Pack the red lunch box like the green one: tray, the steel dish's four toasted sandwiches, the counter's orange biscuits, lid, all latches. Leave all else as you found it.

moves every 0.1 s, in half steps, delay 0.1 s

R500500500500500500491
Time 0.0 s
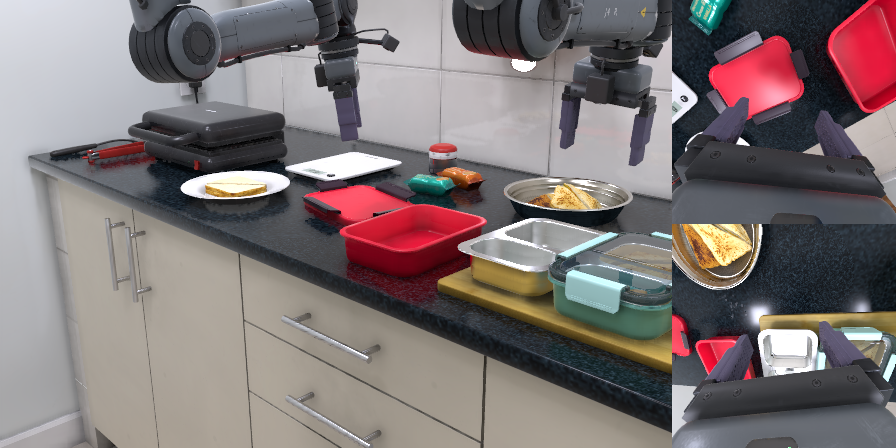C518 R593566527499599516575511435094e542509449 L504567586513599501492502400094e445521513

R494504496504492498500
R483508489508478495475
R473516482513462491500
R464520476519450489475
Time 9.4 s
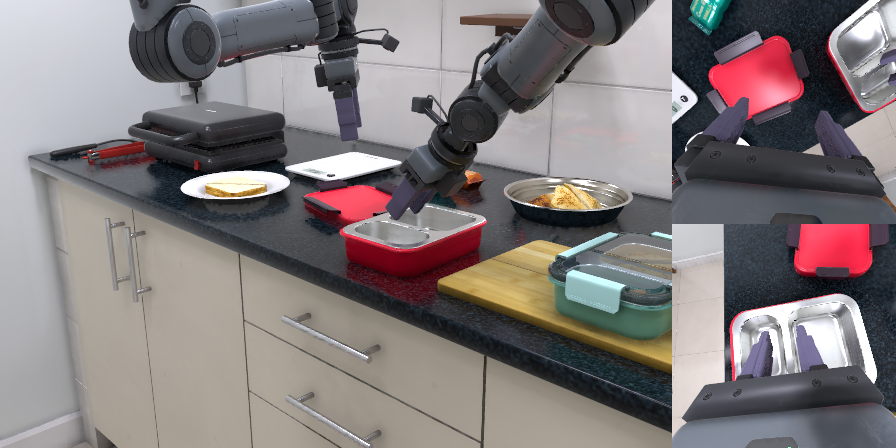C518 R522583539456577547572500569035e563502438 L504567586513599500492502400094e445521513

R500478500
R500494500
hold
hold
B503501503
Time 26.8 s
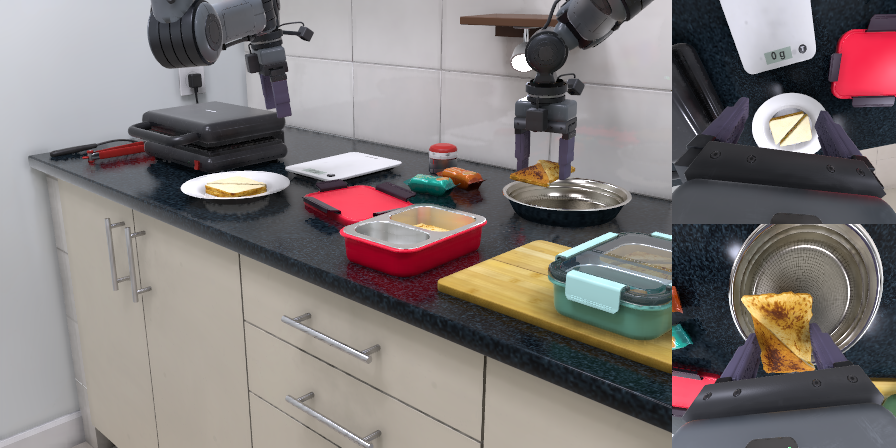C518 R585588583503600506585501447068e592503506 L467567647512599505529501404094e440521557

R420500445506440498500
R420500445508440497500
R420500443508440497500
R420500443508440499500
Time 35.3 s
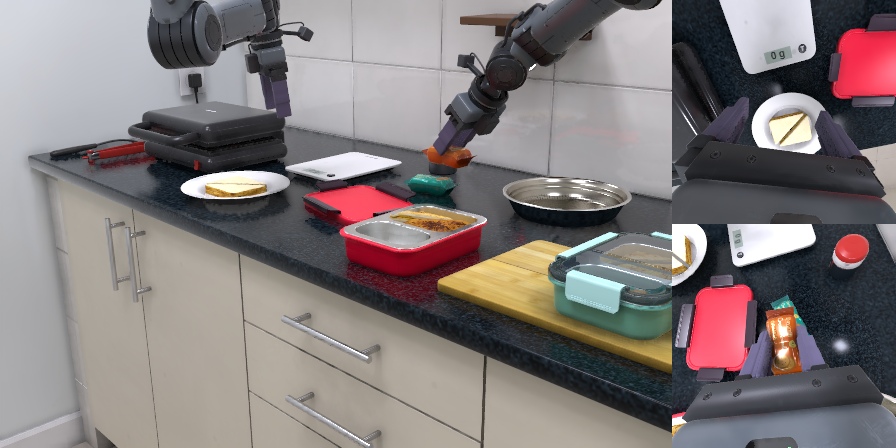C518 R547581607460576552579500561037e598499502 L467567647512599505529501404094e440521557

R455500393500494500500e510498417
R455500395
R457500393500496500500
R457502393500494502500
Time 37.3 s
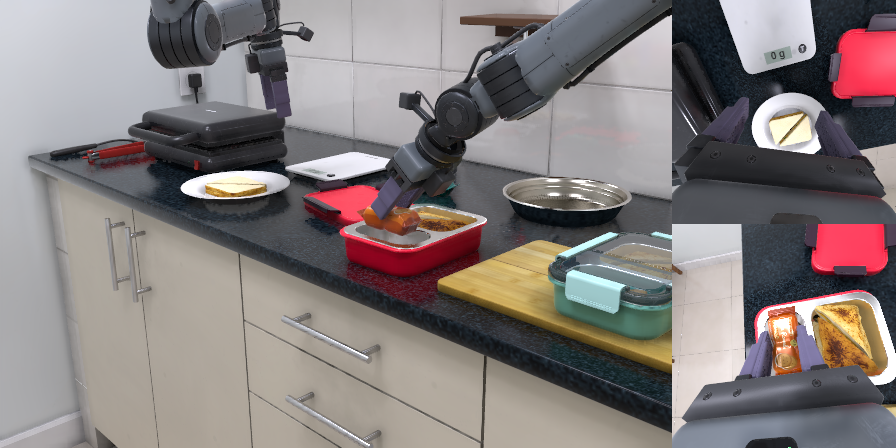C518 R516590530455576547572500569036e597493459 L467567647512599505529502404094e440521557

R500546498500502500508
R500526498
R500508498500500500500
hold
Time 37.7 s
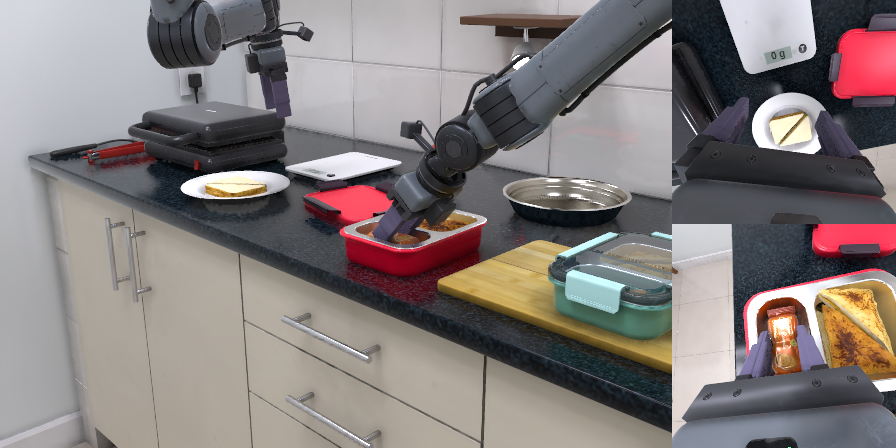C518 R516596530455575548573500568036e594496459 L467567647512599505529502404094e440521557

hold
hold
hold
hold
R500486500
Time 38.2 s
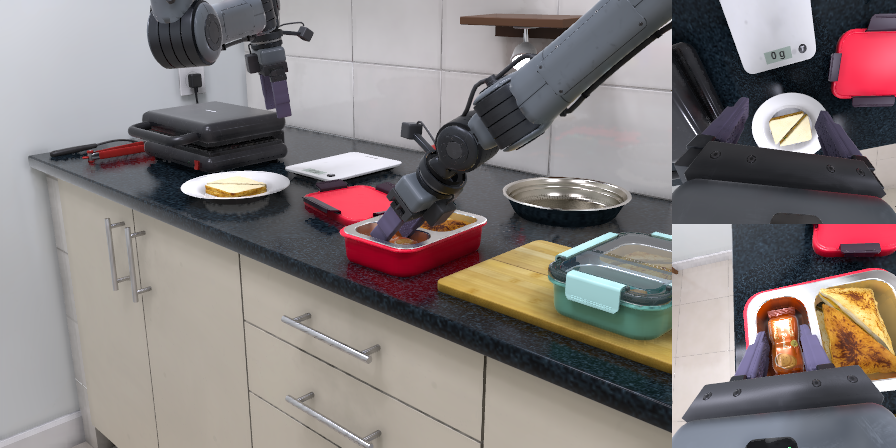C518 R516596530455575548573500568044e594496459 L467567647512599505529502404094e440521557

R500470500
R502464502
R505466510500500500468
R508470536
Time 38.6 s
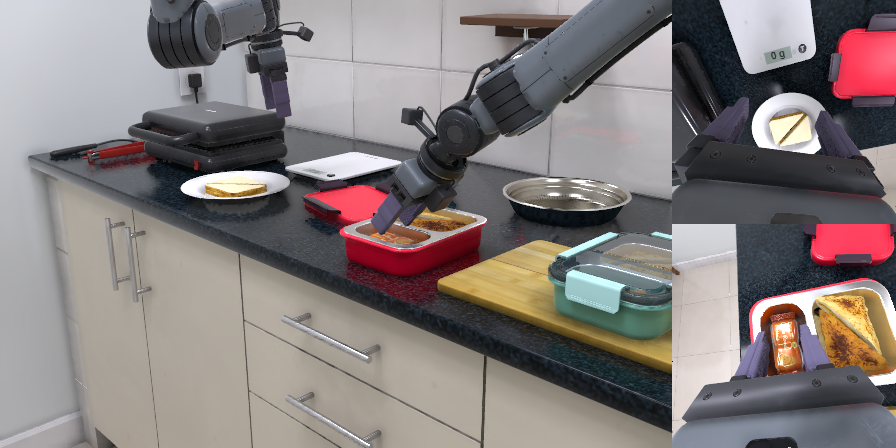C518 R517589531455575548573500568044e597492459 L467567647512599505529502404094e440521557

R518478561500500500460
R524488581500500500460
R524498585500500500468
R521510569
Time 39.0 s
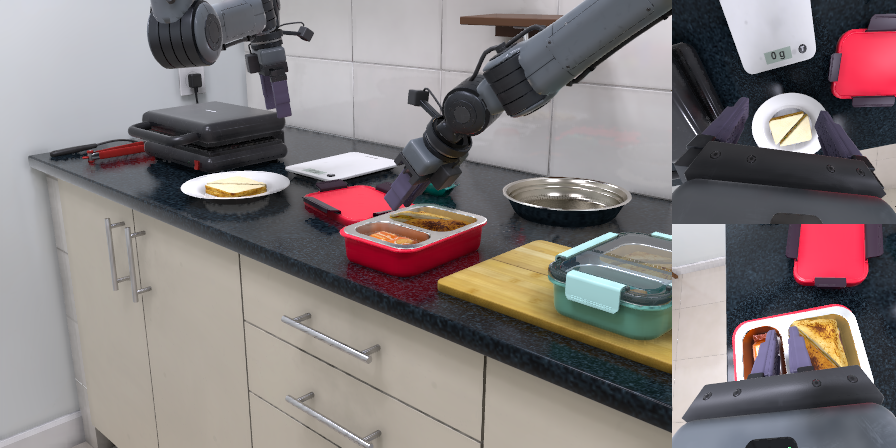C518 R522586549455575548573500568000e599495466 L467567647512599505529502404094e440521557

R513518547
R508522524
R504522506
R504516500
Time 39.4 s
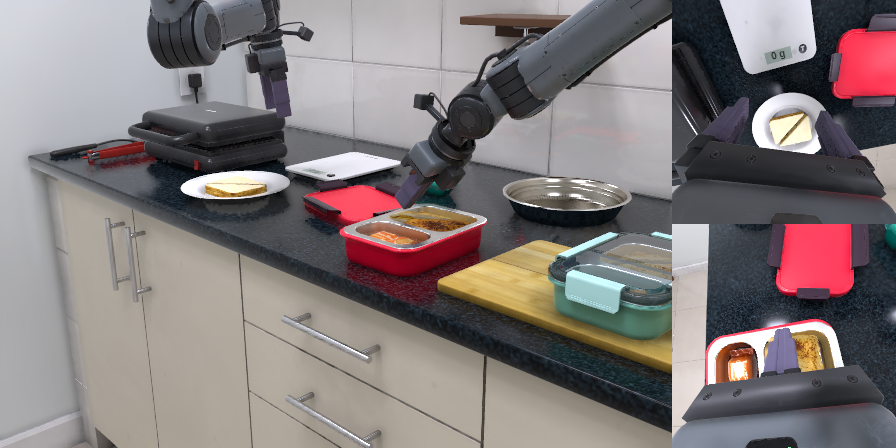C518 R524591553455575548573500568000e597498470 L467567647512599505529502404094e440521557

R506510498
R510508497
R510506497
R506502498
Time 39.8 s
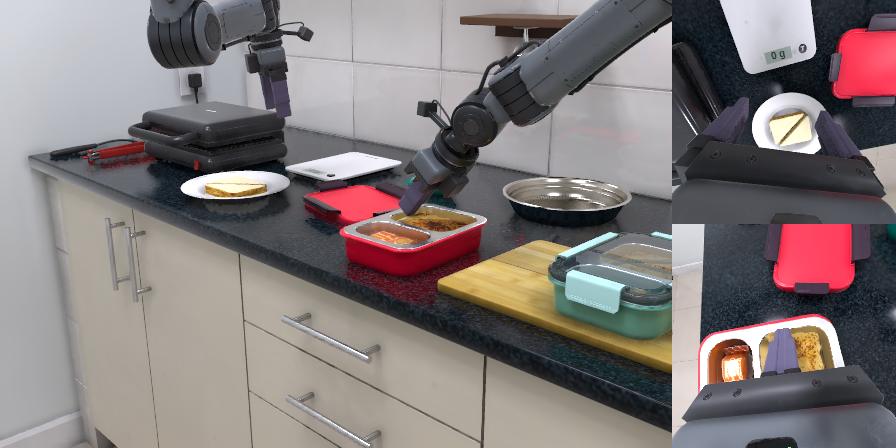C518 R525592553455575548573500568000e597498470 L467567647512599505529502404094e440521557

R502500500
hold
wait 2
R500484500 L509508479500514500491
R500464502 L517516457500530500475
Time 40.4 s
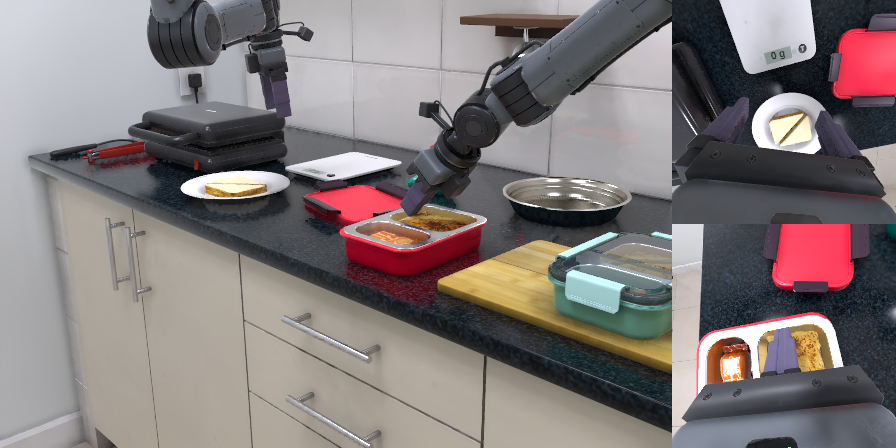C518 R525591553455575548573500568000e598497470 L468568646512599505525502403094e440521555

R501450508498500498500 L528526434500544502500
R499448520494502496500 L533530422500552502460
R497468548489506493500 L534532415498556502470
R497494576483508487515 L534530415498558502476
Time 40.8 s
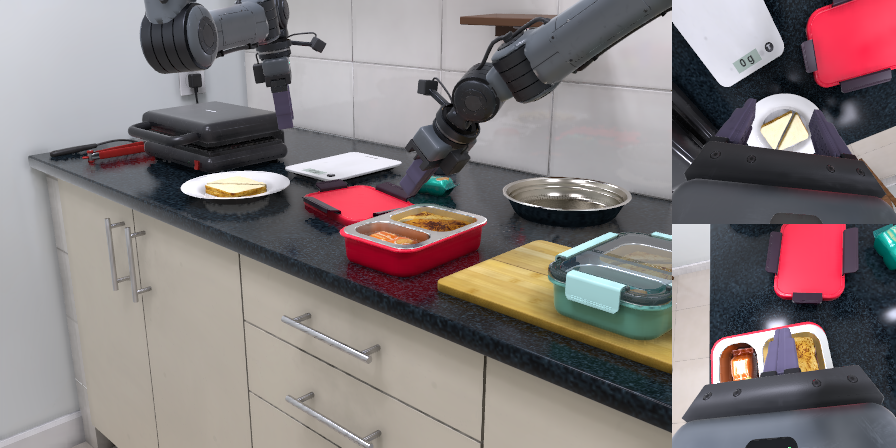C518 R525582558459579546575501567000e600496473 L475574629511599500488501401054e439522544

R495510597479510485500 L530530418500558502500
R497514602477510484529 L532532418500558502500
R497514602475510482500 L534534413500558502500
R497514604475512482528 L534532415500558500500
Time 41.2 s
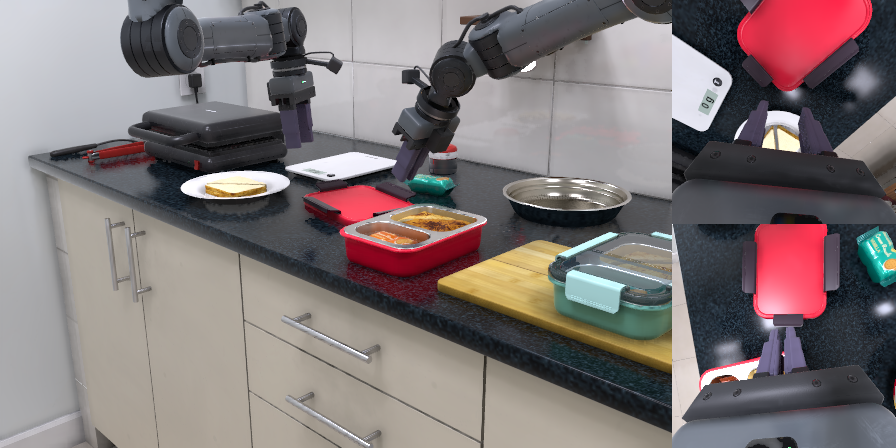C518 R525584579472590534580502560029e591505497 L482581610508600496446501416044e433522534

R497514604475512482500 L532530416498558500500
R497514600475510482500e417510632 L530530418498556502500
R497512602477510482500 L527526432500548500500
R495512597477512484500 L519520451500536500500
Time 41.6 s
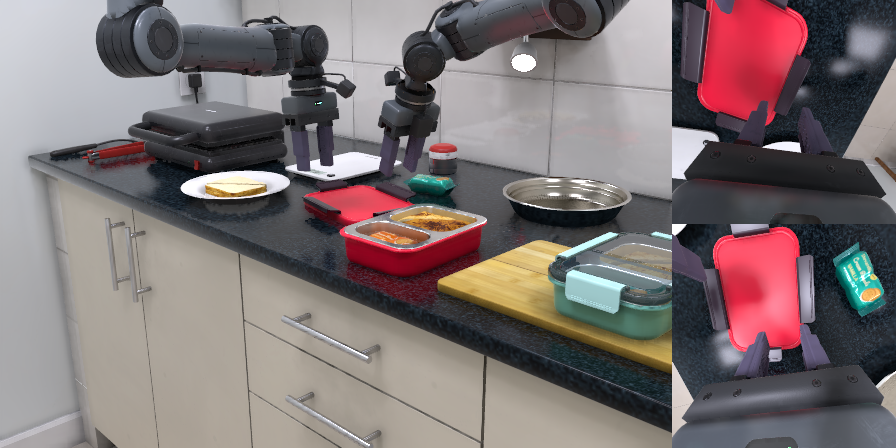C518 R524587600485597520584502554044e574507526 L488587595505600493419500442044e426521530

R498508582481510485500 L510510473500518500500
R498506560485506489500
R500504528491504493500
R503502508
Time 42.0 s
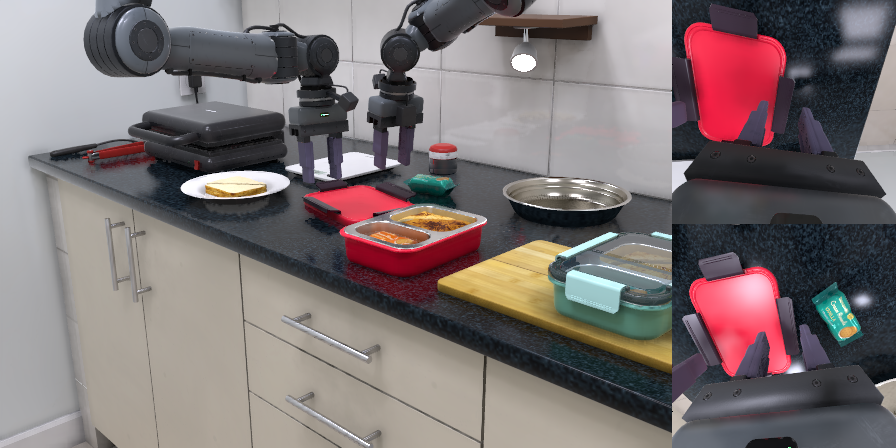C518 R523589616495600508587501549044e559500545 L490589590504600493412500452044e425521530

hold
hold
R500518500 L500518502
R500536500 L502536502
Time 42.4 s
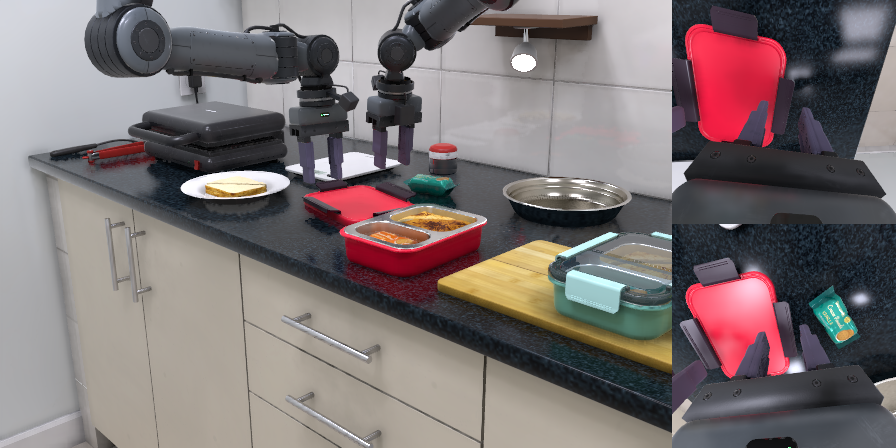C518 R523589616496600508588500548044e559500545 L490589590504600493412500452044e425521531

R500542498 L502540500
R500540500 L502540502
R500540500 L500540502
R500536502502498500500 L500538500
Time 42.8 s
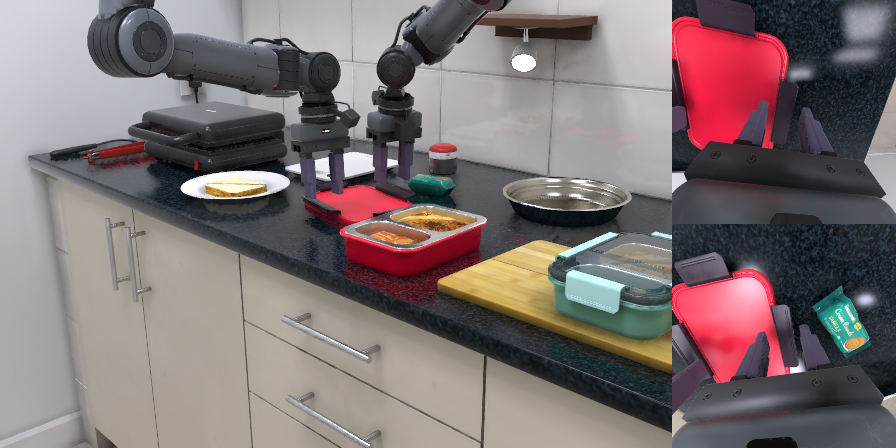C518 R523599616496600507588500548044e555500546 L491599590504600492412500452044e426522533

R502522500 L500524500
hold
hold
R500500500500500500478 L500498500500500500478
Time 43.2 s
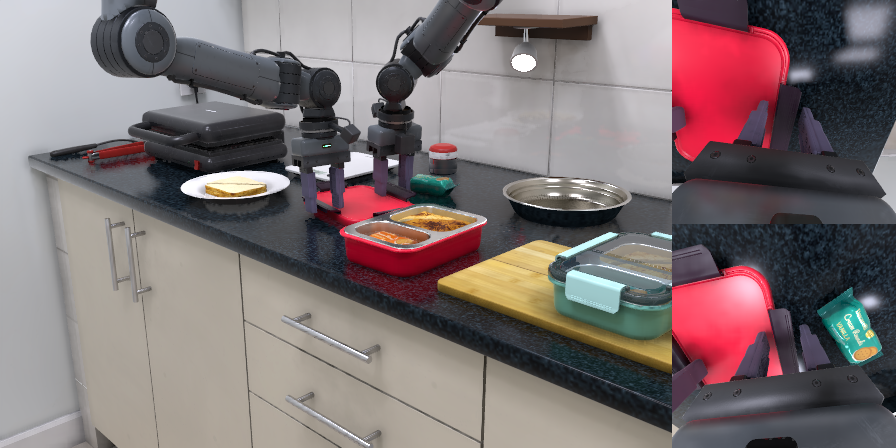C518 R524603616496600508587500549044e554500547 L491603590504600492412500452044e426522534

hold
L500500500
hold
hold
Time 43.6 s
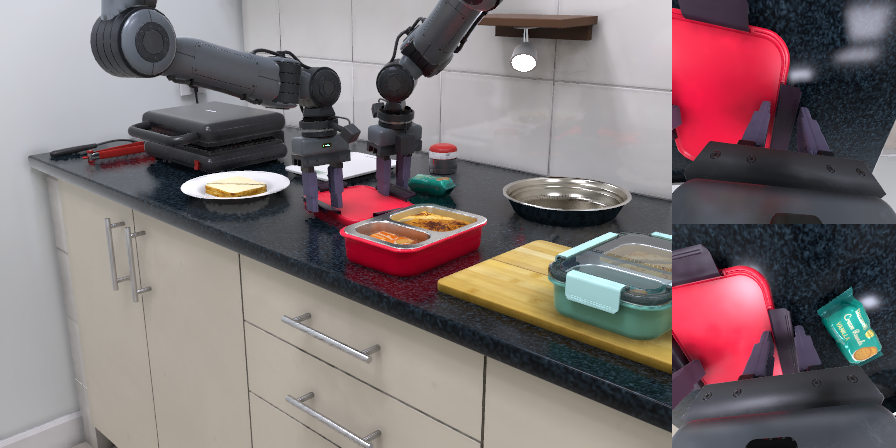C518 R524603616496600508587500549027e553500547 L491603590504600492412500452027e426522534

hold
R498500500500500500490 L500500500500500500490
R498500500500500500490 L500500500500500500490
R498500500500500502490 L500500500500500500490
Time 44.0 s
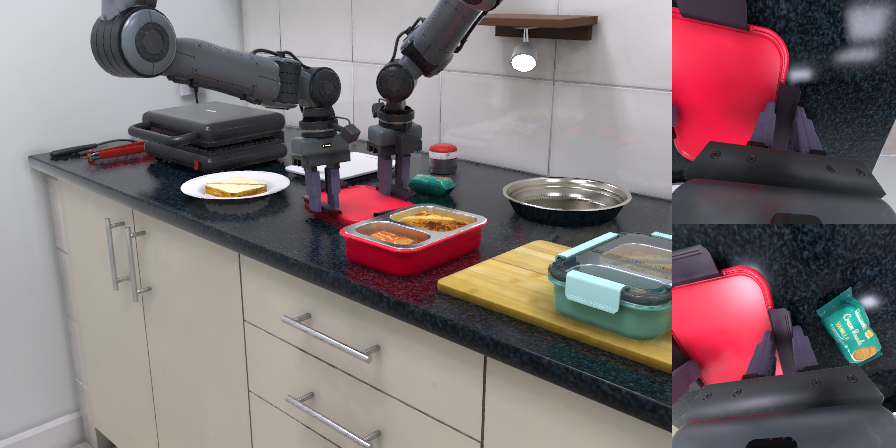C518 R524603616496600508587499549026e553500547 L491603590504600492413500451026e426522534

hold
R500500500
hold
hold
R498480500 L502480500
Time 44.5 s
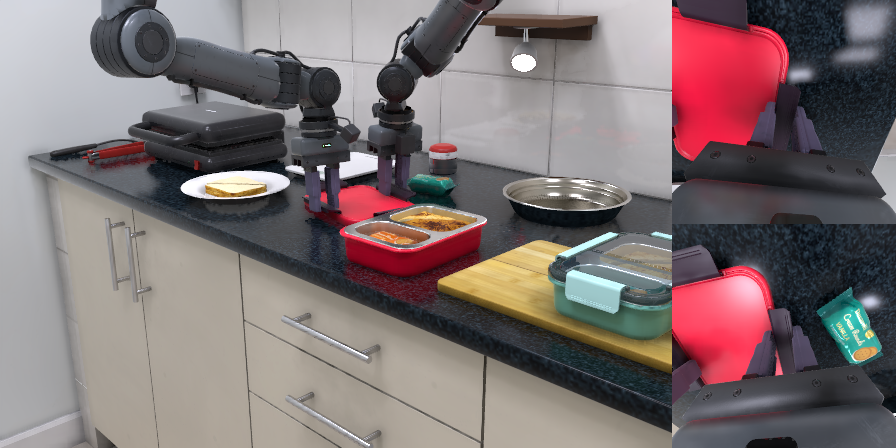C518 R523602616496600508587500549026e553500547 L490602590504600492413500451026e426522534

R498458500500500500500 L502456500
R500436500 L502434502
R500424496500502500500e529504484 L502424500500504498500
R507434480500510502500e528516470 L501434492500510498500
